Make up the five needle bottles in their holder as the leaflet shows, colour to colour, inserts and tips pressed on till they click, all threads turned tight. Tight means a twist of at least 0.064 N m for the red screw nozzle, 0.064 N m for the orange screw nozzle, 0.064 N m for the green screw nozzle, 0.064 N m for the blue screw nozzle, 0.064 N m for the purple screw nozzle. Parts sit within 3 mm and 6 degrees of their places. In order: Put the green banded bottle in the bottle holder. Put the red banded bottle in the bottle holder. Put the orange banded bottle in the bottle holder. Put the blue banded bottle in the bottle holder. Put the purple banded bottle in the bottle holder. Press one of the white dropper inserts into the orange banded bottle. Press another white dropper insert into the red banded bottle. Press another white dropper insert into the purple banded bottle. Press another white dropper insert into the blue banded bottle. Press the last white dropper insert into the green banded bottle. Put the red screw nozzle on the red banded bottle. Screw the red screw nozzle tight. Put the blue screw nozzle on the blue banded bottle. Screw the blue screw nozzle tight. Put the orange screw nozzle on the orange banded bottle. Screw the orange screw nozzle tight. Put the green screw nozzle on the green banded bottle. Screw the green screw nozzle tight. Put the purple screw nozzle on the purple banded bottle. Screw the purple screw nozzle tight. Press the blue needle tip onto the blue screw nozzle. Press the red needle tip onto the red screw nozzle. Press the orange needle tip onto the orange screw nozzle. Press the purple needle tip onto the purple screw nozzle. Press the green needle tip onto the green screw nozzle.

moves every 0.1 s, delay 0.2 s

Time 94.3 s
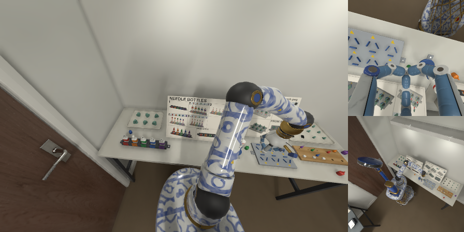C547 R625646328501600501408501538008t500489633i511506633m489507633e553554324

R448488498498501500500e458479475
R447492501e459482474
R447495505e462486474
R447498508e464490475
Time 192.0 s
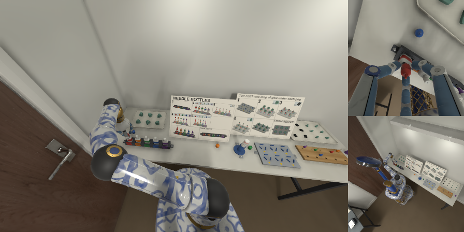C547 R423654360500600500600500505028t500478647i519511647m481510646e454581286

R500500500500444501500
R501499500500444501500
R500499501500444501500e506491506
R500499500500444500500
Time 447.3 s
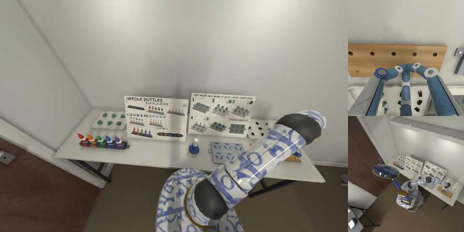C547 R657664338500600500418500557001t500493646i509505646m492504646e592569305

Rm505498497 B502508500
Rt500503498m506498497 B506522500
Ri493497497 B510535500
B513545500
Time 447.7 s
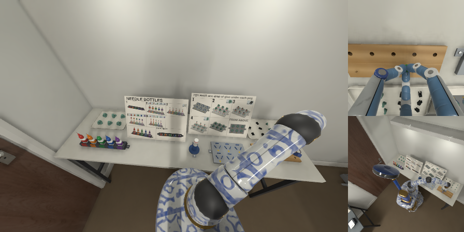C547 R657665337499600500418500557001t500493646i508505646m492504646e589569305

B515550500
B515550500
Ri493497496m507498497 B513545500
B510535499
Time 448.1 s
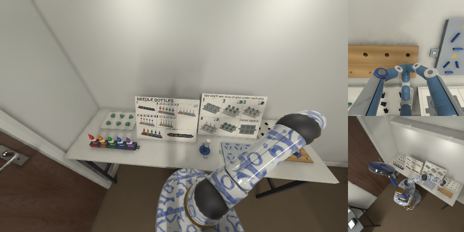C547 R657664338500600500418500557001t500493646i508505646m492504646e592569305

Ri492497496 B506521499
Rt500504498
Ri492497496m508498496
hold
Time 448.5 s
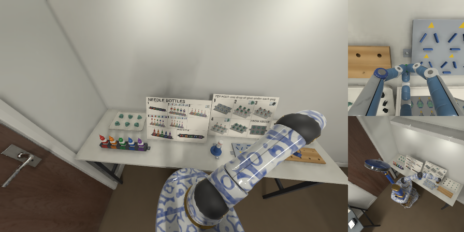C547 R658664338500600500418500557001t500493646i508505646m492504646e593569305

hold
hold
hold
R491496499
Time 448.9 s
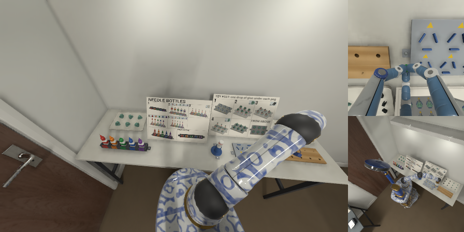C547 R658664338500600500418500557001t500493646i508505646m492504646e592569305

R480492497
R468487496
R459483494
R454481493i491497496
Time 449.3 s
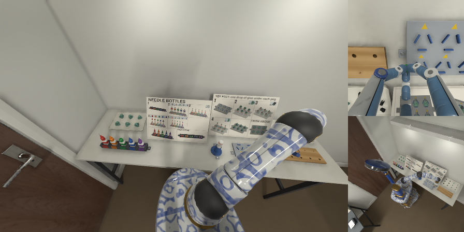C547 R651662337500600500418500557001t500493646i508505646m492504646e586561303

R451480493t500503499m509498496
R449480493499500501500i491497495
R449480493
R449480494499500501500
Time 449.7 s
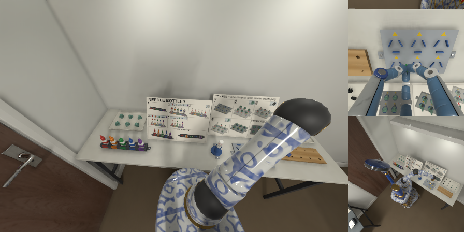C547 R634655334501600501418500557001t500493646i508505646m492504646e575549300

R448482495
R447484497i492497496m509498495
R447486499
R447488502499500501500
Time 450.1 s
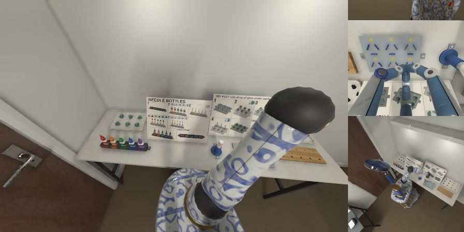C547 R611647332501600501418500557001t500493646i508505646m492504646e558538292

R446489503
R446491504
R446492506
R446493507499500501500
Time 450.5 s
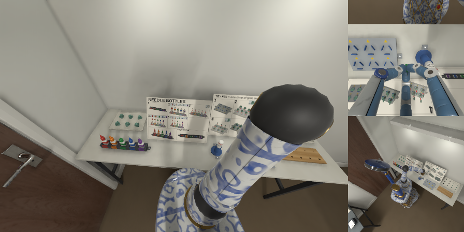C547 R587642332501600501418501557001t500493646i508505646m492504646e543532284

R446493506
R445492506
R445492507
R446493507
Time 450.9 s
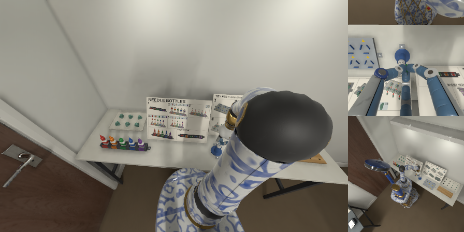C547 R563639335501600500418501557001t500493646i508505646m492504646e533530276

R446493507
R445493506
R445493506
R445493507499499501500
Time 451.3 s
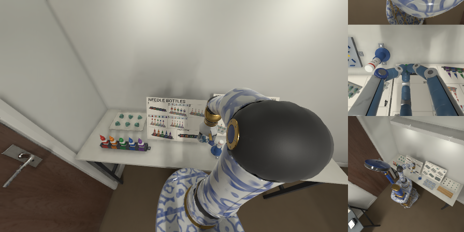C547 R539636338501600500418501557001t500493646i508505646m492504646e528529271

R445493507
R445493507
R445493506
R445493506
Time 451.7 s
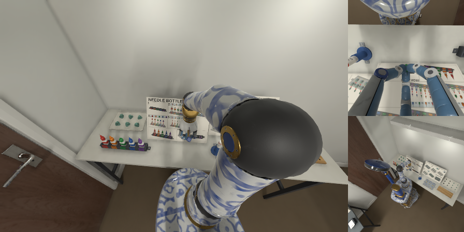C547 R515633341502600500418501557001t500493646i508505646m492504646e527529273

R445493506
R445493506i491497495
R445494507
R445496507m509499496e493510537
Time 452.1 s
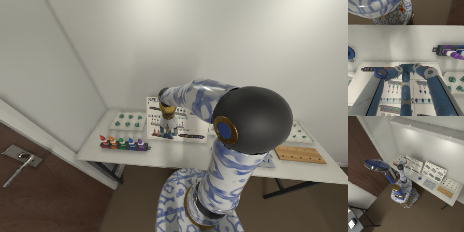C547 R491630344501600500418501557001t500493646i508505646m492504646e526530282

R445499507t500502499e489513539
R446502507
R445504507500500501500i491498496
R446507508
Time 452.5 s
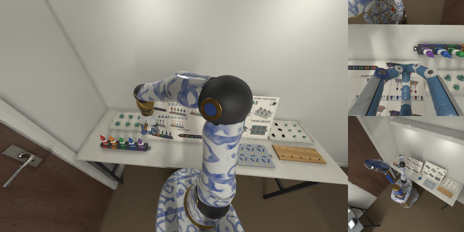C547 R467628347501600500418501557001t500493646i508505646m492505646e522535297

R446510508m509498495
R446511508i491497495
R448513508500500501500
R453514508
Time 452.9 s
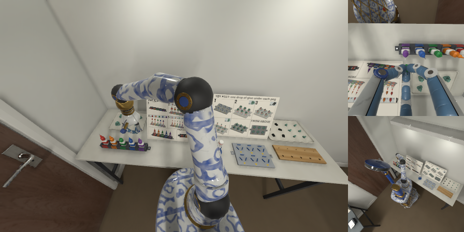C547 R443631350501600500418501557001t500493646i508505646m492505646e509544312

R460513507
R470513505
R481512503
R491507502
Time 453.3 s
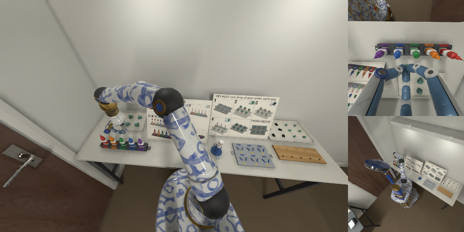C547 R422636354501600499417501556001t500493646i508505646m492505645e493557320

hold
R500500500
hold
hold
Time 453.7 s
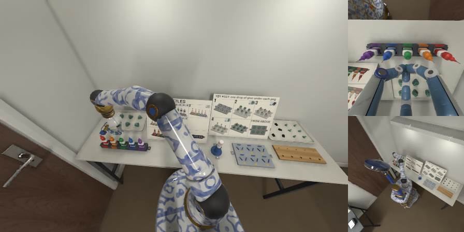C547 R417640355500600500417500556001t500493646i508505646m492505645e489562321

hold
R499500501
hold
hold
R500499500
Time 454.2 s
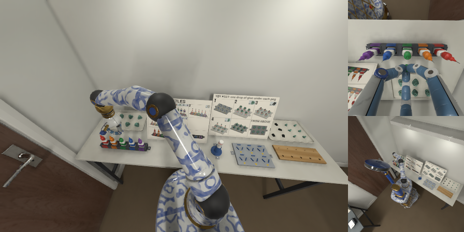C547 R417640355500600500417500556001t500493646i508505646m492505645e489562321

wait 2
R499504496
R498508492
R499511493
R500512497
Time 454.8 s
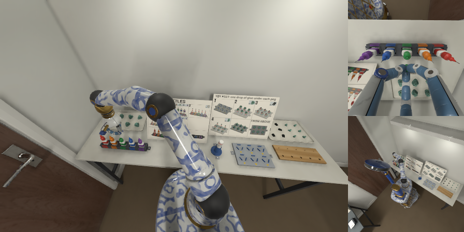C547 R416640354500600500417500556001t500493646i508505646m492505645e488562321

R500511499
R500509500
R500505500i491498496
Rm508499496
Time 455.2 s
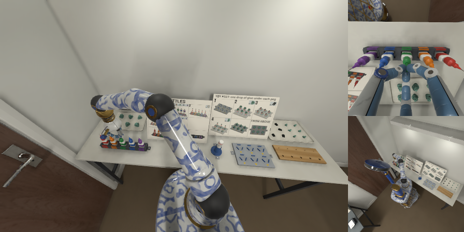C547 R416645352500600500417500556001t500493646i508505646m492505645e488562321

R500502500
hold
Rm509498496
R500504500i491496496
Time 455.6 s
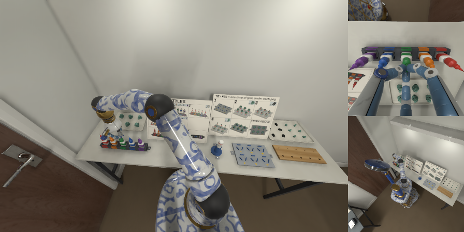C547 R416646352499600500417499556001t500493646i508505646m492505645e488563321

R500506500i492496496m508499496
R501508500
R501510500
R500510500
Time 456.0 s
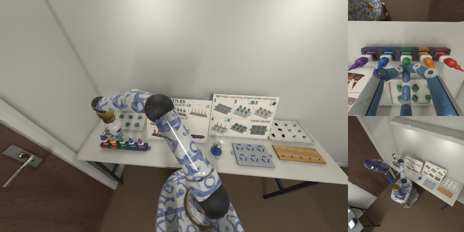C547 R416647352499600500417499556001t500493646i508506646m493505645e487563321

R500509500
R501508499
hold
R500508500499501499500
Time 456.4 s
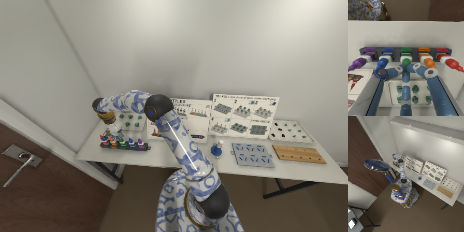C547 R416649353499600500417499556001t500493646i508506646m492505645e487563322

Rt500505497i493495496m506496497
hold
R500507500
R500501500t500503499i495497498m505497498
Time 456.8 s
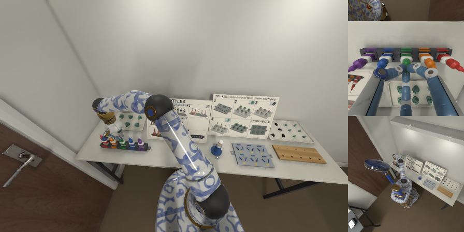C547 R416649352499600500418499557001t500493646i508505646m492505645e487564322

R501495500
R500492500t500504499i494496497
R500491500
Rt500503498i495497497m503498498
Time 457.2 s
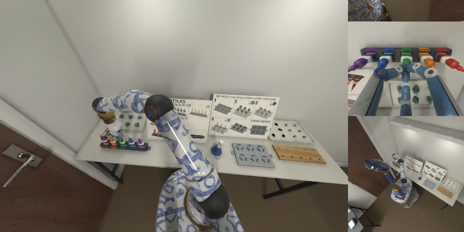C547 R416648352500600500418500557000t500493646i508505646m493504645e487563321

hold
hold
hold
hold
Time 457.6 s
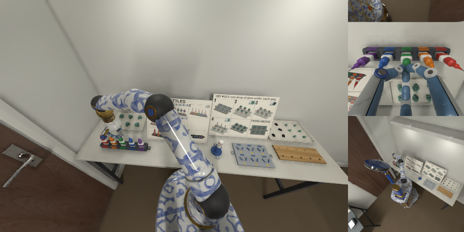C547 R416646352500600500418500557001t500493646i508504646m492504645e487563321

hold
hold
hold
R500502500500497500500
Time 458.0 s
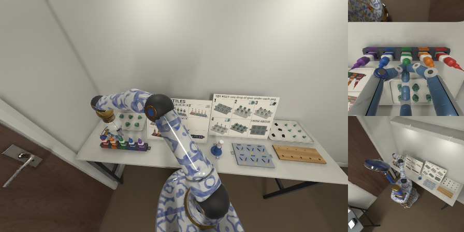C547 R416646352500600500418500557001t500493646i508504646m492504645e487563321

R500505500500496500500i494498497m505499498
R501506500500497500500
R501504500t500503499i495498498m504499499
Rt500501499i498499499m501499499
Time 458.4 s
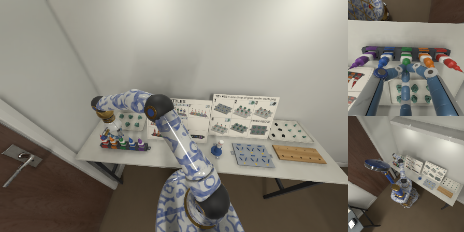C547 R416647352500600500416500554001t500493646i508504646m492504645e487563321

Rt500499500i501500500m499500500
Rt500498500i501500500
Rt500498500i502501500m498501500
Rt500497500i502501500m498501500
Rt500493500i505503500m495503500
R500500500t500492500i506504500m494504500
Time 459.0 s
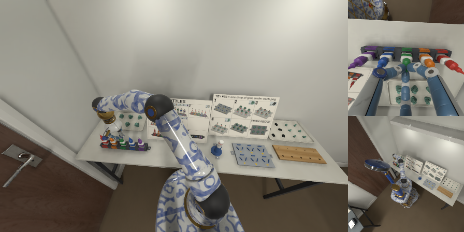C547 R416648352500600500415500553005t500491646i510505646m490504646e487563322

Rt500493501m495504501
hold
hold
R500500500
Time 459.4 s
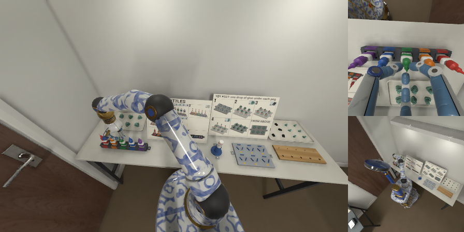C547 R416648352500600500415500553018t500483646i515508646m485508646e487563322

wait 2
R500490500t500497500i502502500m497502500
R500479500t500491500i507504500m493505500e505495499
R500468498t500491500i508504500m492505500
R500459496
